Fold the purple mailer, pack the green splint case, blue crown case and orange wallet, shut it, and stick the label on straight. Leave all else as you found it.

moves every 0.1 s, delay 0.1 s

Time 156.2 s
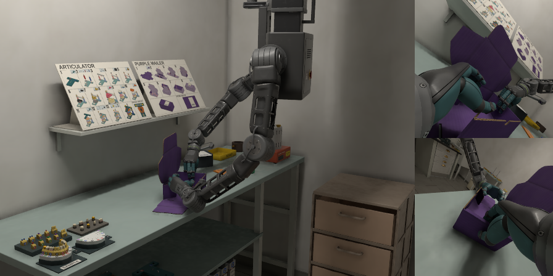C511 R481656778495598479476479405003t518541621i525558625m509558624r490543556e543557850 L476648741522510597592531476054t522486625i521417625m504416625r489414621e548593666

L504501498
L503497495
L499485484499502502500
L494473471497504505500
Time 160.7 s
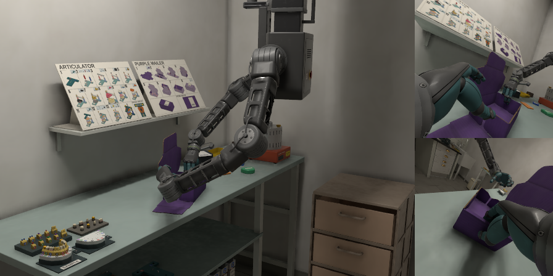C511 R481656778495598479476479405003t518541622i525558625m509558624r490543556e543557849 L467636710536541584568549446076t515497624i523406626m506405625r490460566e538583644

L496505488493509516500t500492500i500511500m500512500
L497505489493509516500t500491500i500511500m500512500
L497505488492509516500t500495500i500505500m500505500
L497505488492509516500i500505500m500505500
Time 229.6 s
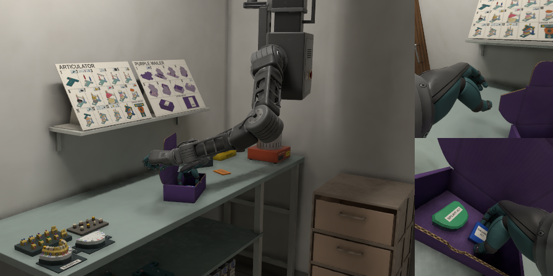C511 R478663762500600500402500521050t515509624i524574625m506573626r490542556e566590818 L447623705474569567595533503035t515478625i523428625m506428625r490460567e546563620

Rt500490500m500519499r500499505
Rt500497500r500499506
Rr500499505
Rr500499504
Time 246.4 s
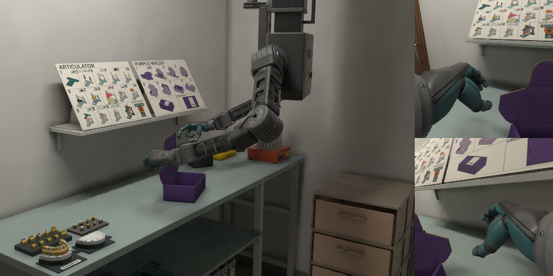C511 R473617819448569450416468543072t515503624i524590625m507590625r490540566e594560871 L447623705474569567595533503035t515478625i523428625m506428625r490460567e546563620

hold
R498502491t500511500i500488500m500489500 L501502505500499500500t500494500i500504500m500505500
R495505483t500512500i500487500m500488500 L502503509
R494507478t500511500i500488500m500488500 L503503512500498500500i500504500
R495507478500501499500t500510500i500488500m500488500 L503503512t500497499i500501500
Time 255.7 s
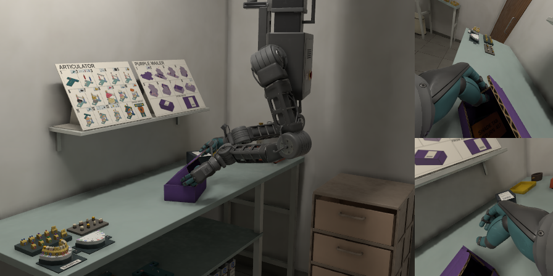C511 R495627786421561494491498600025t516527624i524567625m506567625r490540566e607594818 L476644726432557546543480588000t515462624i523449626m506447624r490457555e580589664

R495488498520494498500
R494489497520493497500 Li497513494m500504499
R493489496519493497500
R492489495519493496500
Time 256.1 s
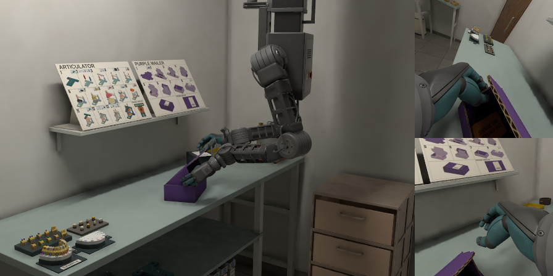C511 R492622786424565506480468593025t516527624i524567625m506567625r490540566e603594819 L476644726432557546543480588000t515462624i524449626m506447624r490457555e580589664

R491489493518492494500e485501504
R489490490516491491500e483501503
R485493488512491488500
R482496484506492485500
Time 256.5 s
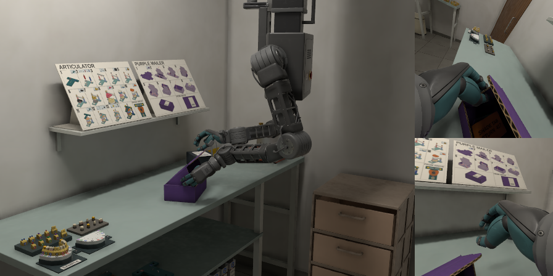C511 R488618783429570513466450580025t516527624i524567625m506567625r490540566e597595820 L476644726432557546543480588000t515462624i524449625m506447624r490457555e580590664

R480500481502493482500
R480501479499494480500
R480502479497494480500
R479502480496495480500
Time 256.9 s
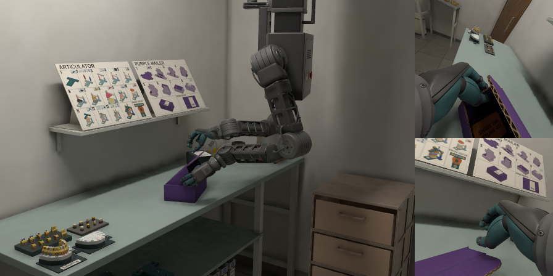C511 R481619775448585509447460575025t516527624i524567625m506567625r490540566e589596814 L476644726432557546543480588000t515462624i524449625m506447624r490457555e580590664

R483506481497495481500
R490510482497496484500e479497484
R497511487498497489500
hold
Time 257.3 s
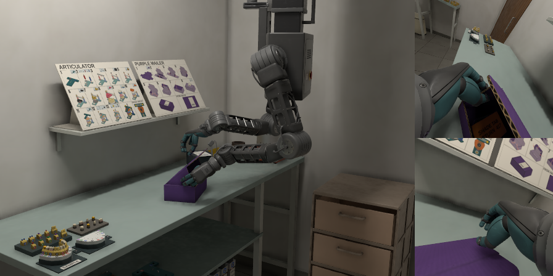C511 R476621768467595503436476573025t516527624i524567625m506567625r490540566e579595805 L476644726432557546543480588000t515462624i524449625m506447624r490457555e580590664

R501502499
hold
hold
R508507495500502500500 Lt502488496i497510496m500502499
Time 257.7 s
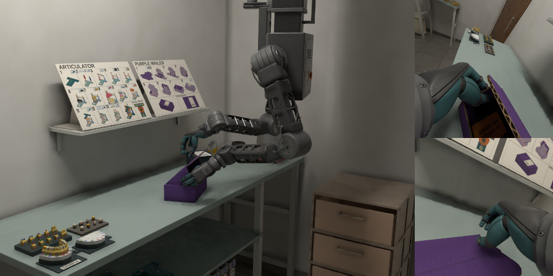C511 R476623766472596502434479572025t516527624i524567625m506567625r490540566e578595804 L476644726432557546543480588000t515462624i524449625m506447624r490457555e580589664

R515512491500504500500 Lt501496499i499503499m500501500
R515512491500502499500 Lt500501500i500499500m500499500
R507506496 Lt500503500i500497500m500497500
R502503499500498499500t499499500 Lt500505500i501494500m500495500
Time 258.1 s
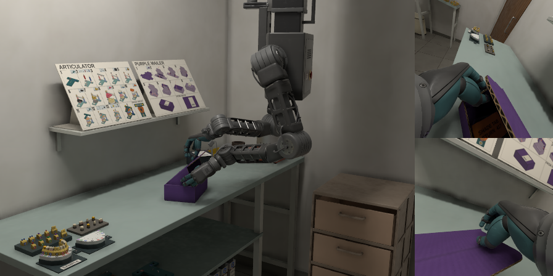C511 R481626764472596502436480574023t516528624i524567625m506567625r490540566e580595802 L476644726432557546543480588002t515464625i524448626m506446625r490457555e580589664

R501503499500498499500 Lt500517499i501479500m500482500r500502504
Lt500522500i501473500m500475501r500503506
Rt498497501 L502499499i500479500r500502508
Rt498496501 L510491497t500509500i498490499
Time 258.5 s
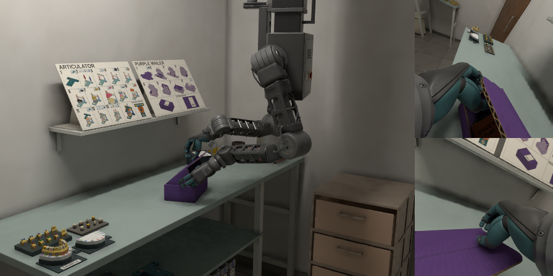C511 R481627763473596502434480573023t516529624i524567625m506567625r490540566e581595803 L476644726432557546544480588032t515478624i526430626m506430625r490459559e580589664

L519483492r500500505
Rt498496501 L517477479
R501501500 L507477467499501500500e510483467
Rt498496501 L496481466497506500500e498483461
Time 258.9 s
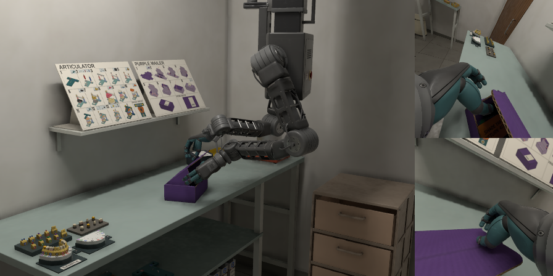C511 R481627764473596502434480573024t515528624i524567625m506567625r490540566e581595803 L482637721432557546543480588052t515487624i524420625m506420626r490460566e585586659

L491487474494511499500
L490492484492515498500
R501501500500499500500 L491495492491517498500
R502504499501493498500 L492496496491518498500
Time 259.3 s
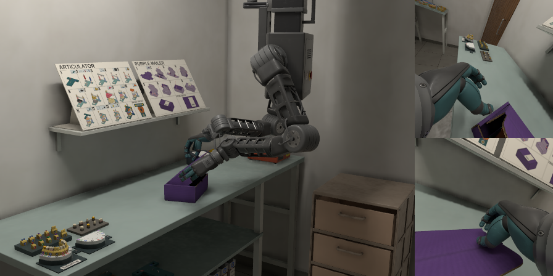C511 R481627764473596502434480573024t515527625i524567625m506567625r490540566e581595803 L479633712439561551554485583052t515487624i524420625m506420626r490459566e582580644

R504507497502488496500 L492497497491517498500e473487470
R504509497503484495500t499496500 L492497498491517498500
R504510497503484494500 L492498498491517498500
R504510497503483494500 L493498499492518497500
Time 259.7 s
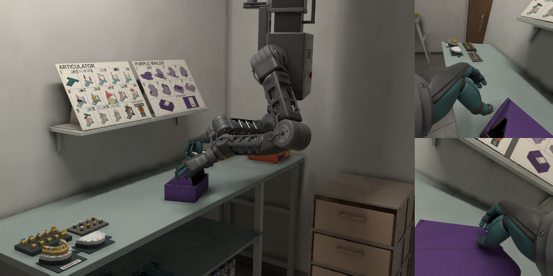C511 R482630762478598500422482560025t515527625i524567625m506567625r490540566e582595807 L476632710456571555574494567052t515487624i524420625m506420626r490459566e572575633

R504510496503484495500 L492498499491517497500
R504511497502487496500t499498500 L492498500491517498500
R505511498502491497500 L493499501491517498500e465481481
R505511499 L494501501492518497500
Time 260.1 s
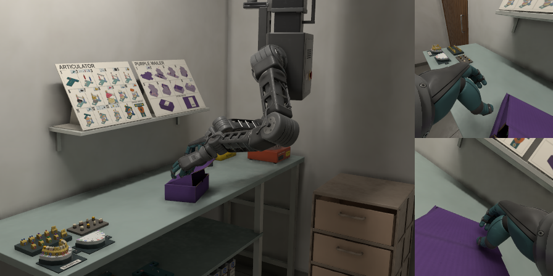C511 R484633761485599500411486543025t515527624i524567625m506567625r490540566e581595812 L474632710472579555588499547052t515487624i524420625m506420626r490459566e560568624

R504510498 L492502501492518497500
R503507499 L493504504492518497500
L494507506492518498500
Rt500498501 L494511508492518498500
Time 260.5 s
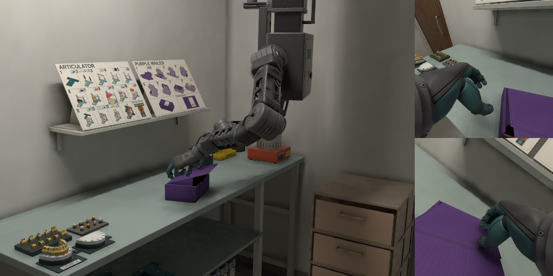C511 R485637761485599501410486541025t515527624i524567625m506567625r490540566e582595813 L472633711488585551597499524052t515487624i524420625m506420626r490459566e546561619

R500501500 L495516511493518497500
L495518513494518497500
L496519515494517497500
L498518518495513498500
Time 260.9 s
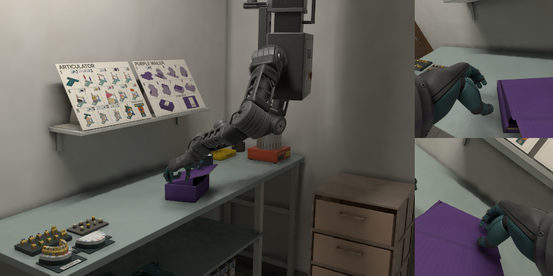C511 R485637761485599501410486541025t515526625i524567625m506567625r490540566e582595813 L470640715503590543600497499052t515487624i524420625m506420626r490459566e536560620

L501516521497507499500
Rt500499500 L503510515499503499500
L502504506
Rt500499500 L500500500
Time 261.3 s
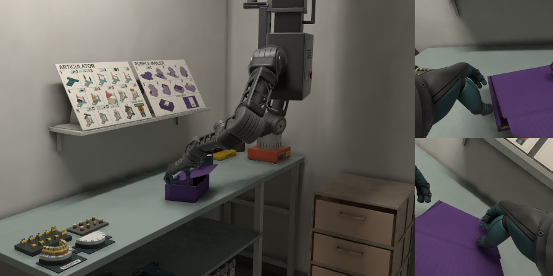C511 R485637761485599501410487541025t515527625i524567625m506567625r490540566e582595813 L471645721509592539599495489052t515487624i524420625m506420626r490459566e532565625

hold
hold
L503501503500503500500
L505503507500505500500
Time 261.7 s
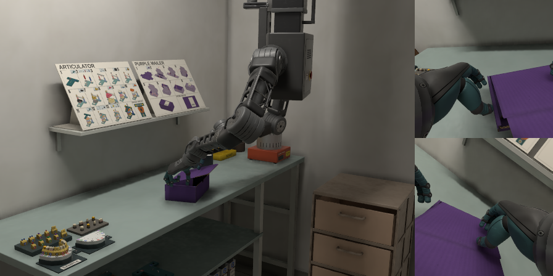C511 R485637761485599501410487541025t515526624i524567625m506567625r490540566e582595813 L471645722509592539599495489052t515487624i524420625m506420626r490459566e532565625

L505503510
Rt501500500 L504502510
L503501508
L502502506
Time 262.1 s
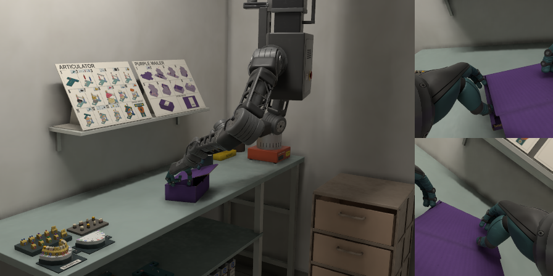C511 R485637761485599501410486541025t515527624i524567625m506567625r490540566e582595813 L473646725510592539599495485052t514487624i524420625m506420626r490459566e531566627

hold
hold
Lt502500500
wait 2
L501502500
Rt499500500 L502507500
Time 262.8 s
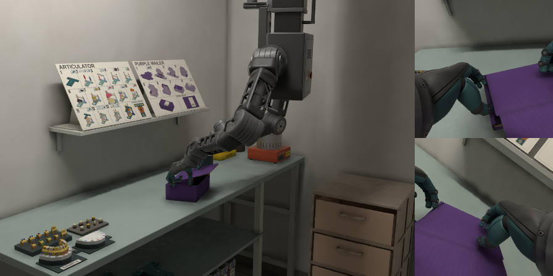C511 R485637761485599501410486541025t515527624i524567625m506567625r490540566e582595813 L473646726510592539599495485052t514487624i524420625m506420626r490459566e531568628

L502510500
L502513500500500500500
L503513501t500499501
L504514501t499497501
